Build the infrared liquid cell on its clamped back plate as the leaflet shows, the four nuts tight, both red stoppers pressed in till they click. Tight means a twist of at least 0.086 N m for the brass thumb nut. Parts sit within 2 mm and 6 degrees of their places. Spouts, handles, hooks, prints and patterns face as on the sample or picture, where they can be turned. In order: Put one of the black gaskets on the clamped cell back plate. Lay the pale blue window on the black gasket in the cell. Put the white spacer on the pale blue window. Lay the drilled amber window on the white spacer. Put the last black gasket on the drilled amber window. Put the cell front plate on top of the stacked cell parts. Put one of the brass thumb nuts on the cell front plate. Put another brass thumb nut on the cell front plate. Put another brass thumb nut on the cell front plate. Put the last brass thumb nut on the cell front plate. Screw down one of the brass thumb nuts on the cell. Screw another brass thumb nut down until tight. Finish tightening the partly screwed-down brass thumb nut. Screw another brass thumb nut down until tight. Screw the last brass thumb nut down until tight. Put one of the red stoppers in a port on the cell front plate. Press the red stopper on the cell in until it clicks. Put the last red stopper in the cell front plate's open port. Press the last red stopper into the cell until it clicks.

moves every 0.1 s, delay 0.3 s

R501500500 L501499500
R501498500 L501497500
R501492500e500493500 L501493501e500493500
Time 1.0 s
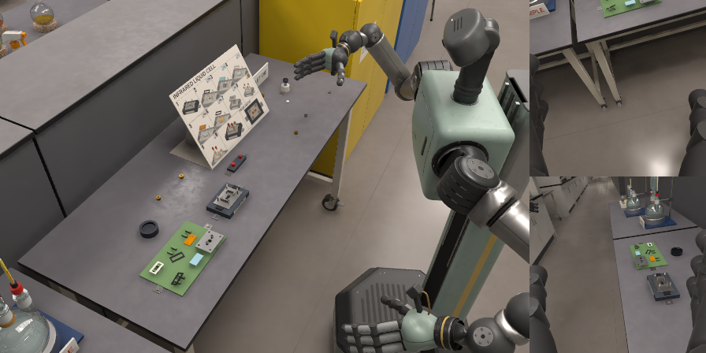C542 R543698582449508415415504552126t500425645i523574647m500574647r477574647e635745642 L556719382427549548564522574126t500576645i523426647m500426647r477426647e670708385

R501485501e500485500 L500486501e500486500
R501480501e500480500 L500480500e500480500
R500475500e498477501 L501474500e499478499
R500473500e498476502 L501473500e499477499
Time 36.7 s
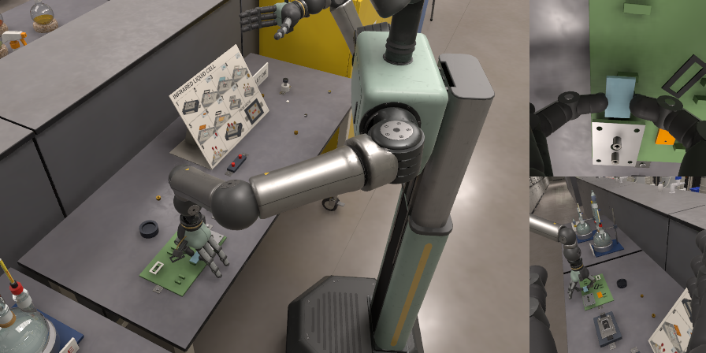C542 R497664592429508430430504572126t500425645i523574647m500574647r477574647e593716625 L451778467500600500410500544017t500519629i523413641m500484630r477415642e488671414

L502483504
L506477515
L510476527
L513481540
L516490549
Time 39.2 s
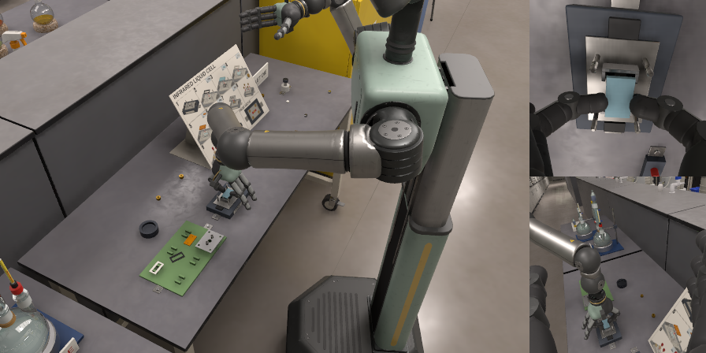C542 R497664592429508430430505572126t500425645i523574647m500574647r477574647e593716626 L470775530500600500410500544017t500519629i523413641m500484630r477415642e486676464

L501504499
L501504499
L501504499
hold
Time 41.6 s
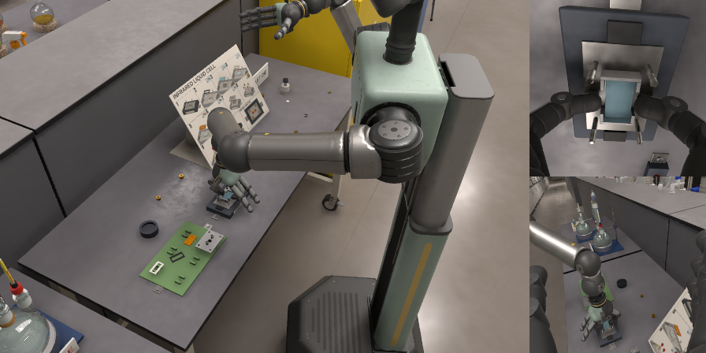C542 R497664592429508430430505572126t500425645i523574647m500574647r477574647e593716626 L470779530500600501411499545026t500523629i523402633m500479630r477403634e486678464

L501497499i500496496
L501494499i500496496
L501488499
L499480495500493500500i500496496
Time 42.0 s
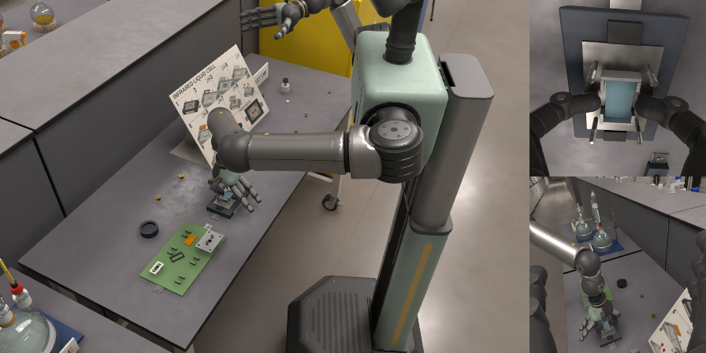C542 R497664592429508430430505572126t500425645i523574647m500574647r477574647e593716626 L470778530500600501411499545027t500523629i523401632m500479630r477398630e486678464

L493475488500480500500i500496496e495486487
L486477479500469500500i500496496e494484481
L480484469500462499500e493482479
L476491463500459499500e494482476
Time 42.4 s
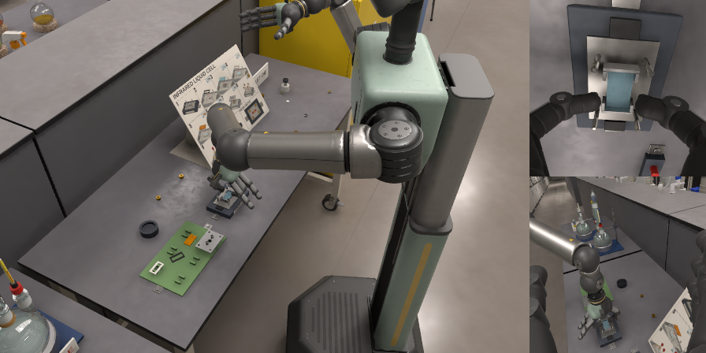C542 R497664592429508430430505572126t500425645i523574647m500574647r477574647e593716625 L470774529500600501409499542027t500524629i523401632m500479630r477398629e486676462

L476496463500457499500e496490476
L477499464500457499500i500496496e498500476
L477500464500457499500e499499477
L477500465499458500500e500498481
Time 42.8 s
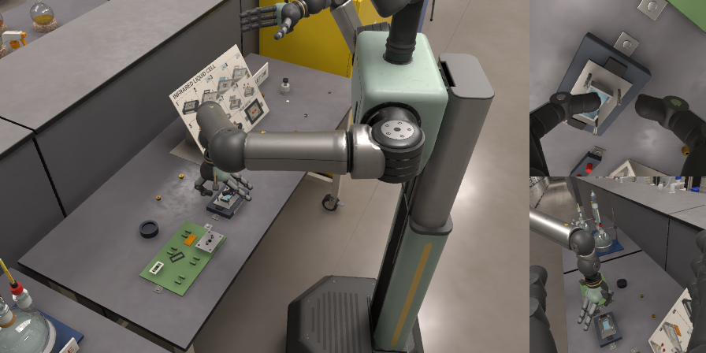C542 R497664592429508430430505572126t500425645i523574647m500574647r477574647e593716625 L462767517499600501401500490027t500524629i523401633m500479630r477398629e483668452

L477499465499458500500i500496496
L478499465500457500500
L478500465500457500500e501501483
L478500466500458500500i500496496e501496487
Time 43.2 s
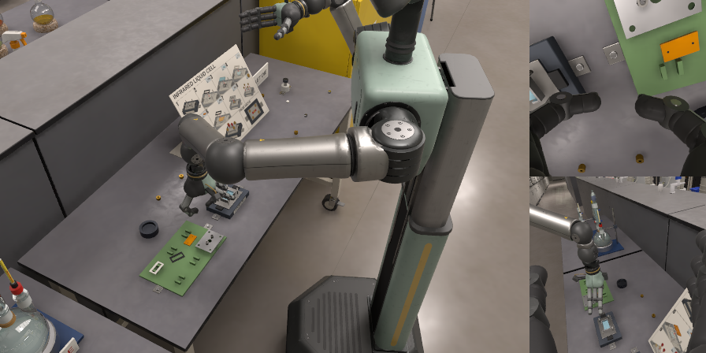C542 R497664592429508430430505572126t500425645i523574647m500574647r477574647e593716625 L451766502500600501427500431027t500524629i523401633m500479630r477398629e482667441

L477499465499457500500
L478499465499458500500
L478500465500458500500e501500492
L476501462500457500500i500496496
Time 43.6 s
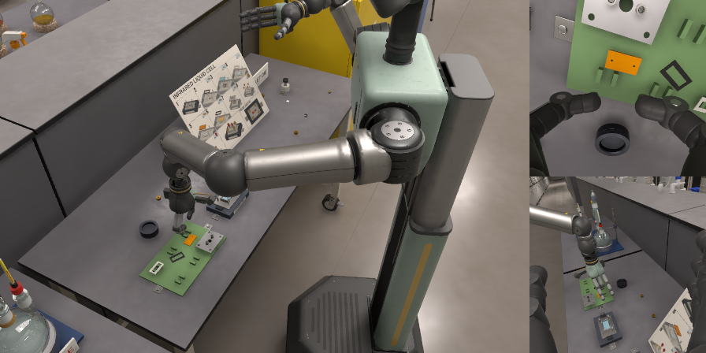C542 R497664592429508430430505572126t500425645i523574647m500574647r477574647e593716625 L441766487500600501484501401027t500524629i523402633m500479630r477398629e483667433

L477503463500458500500
L480511466500459500500
L484519474499464500500
L489523482499471501500i500494494
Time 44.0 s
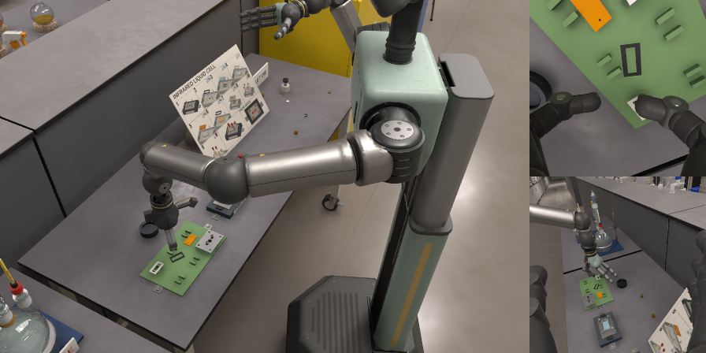C542 R497664592429508430430504572126t500425645i523574647m500574647r477574647e593716625 L431767472500600500546500411027t500524629i523402633m500479630r477398629e484668428

L496520492500482501500
L500514496500490501500
Li500496496
L501500499
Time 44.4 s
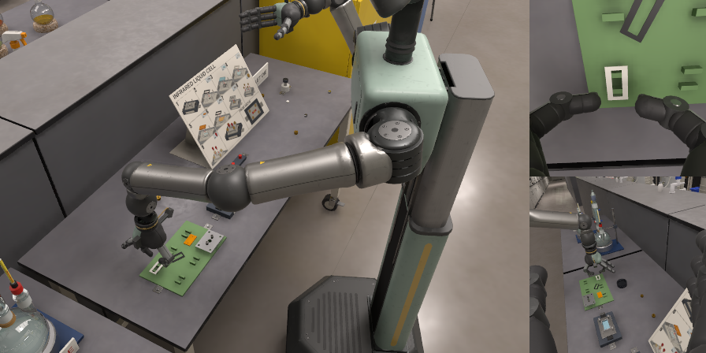C542 R497664592429508430430505572126t500425645i523574647m500574647r477574647e593716625 L423774461501600500585500448027t500524629i523402633m500479630r477398629e485676430

hold
hold
L501502500
L501504501i500496496
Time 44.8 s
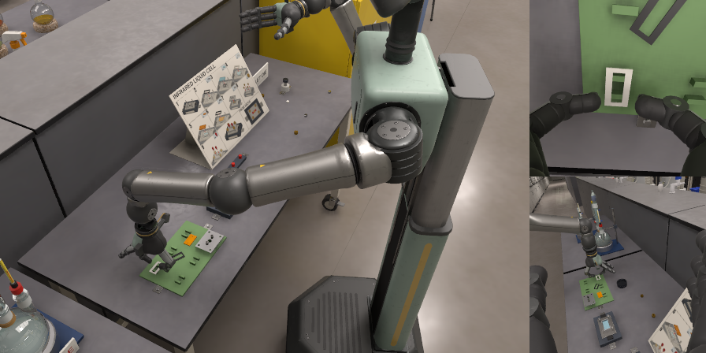C542 R497664592429508430430505572126t500425645i523574647m500574647r477574647e593716625 L423778460500600500590500456027t500524629i523401633m500479630r477398629e485679431

L501505501
L501505500
L501506499500501500500
L501505499i500496496
L501502499500500500500
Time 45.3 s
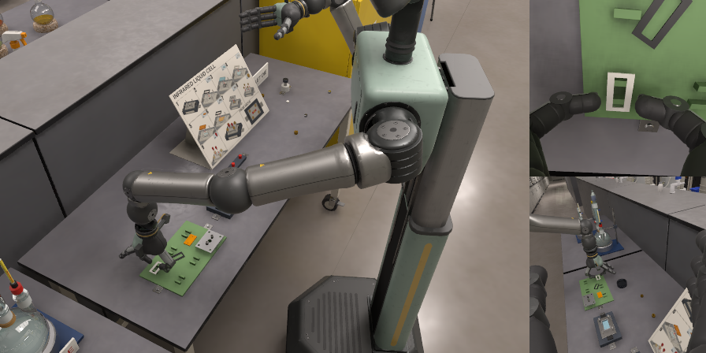C542 R497664592429508430430505572126t500425645i523574647m500574647r477574647e593716625 L423779461500600500590500456027t500524629i523402633m500479630r477398629e485680433

hold
hold
L502499498t500498500m500501500
Lt500495500m500505500
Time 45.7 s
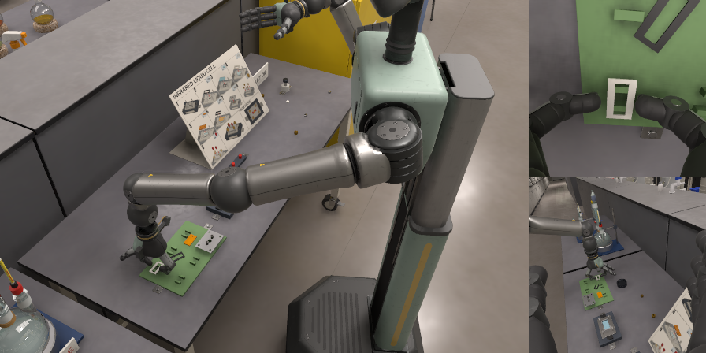C542 R497664592429508430430505572126t500425645i523574647m500574647r477574647e593716625 L422782461500600500589500455027t500524629i523402633m500479630r477398629e485681435

hold
Lt500496500m500505500
Lt500497500m500505500
Lt500497500m500505500
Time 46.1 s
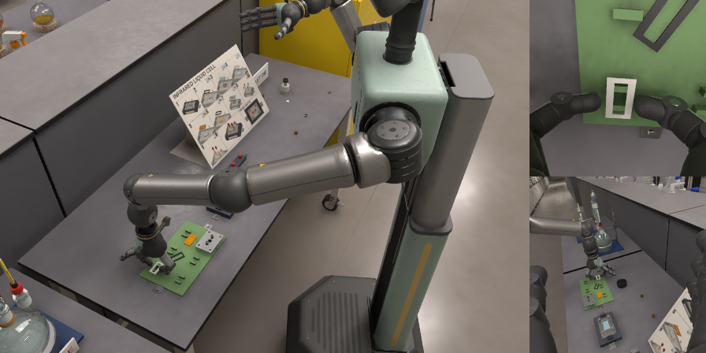C542 R497664592429508430430505572126t500425645i523574647m500574647r477574647e593716625 L423782460500600500589500455025t500522629i523402633m500480630r477398629e485681435

Lt500501499m500501499
Lt500499498i500498498m500503498r500502502
Li500501501r500505504
Lt500497499i500503502m500504499r500506505
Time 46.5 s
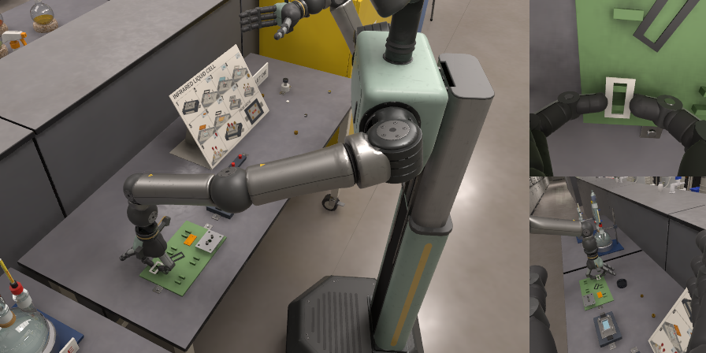C542 R497664592429508430430505572126t500425645i523574647m500574647r477574647e593716625 L422782460500600500589500455016t500519629i523402633m500485631r477398629e485681435

Li500503502r500506505
Lr500506505
Li500505503r500507505
L501499499t500498499i500506504r500507504
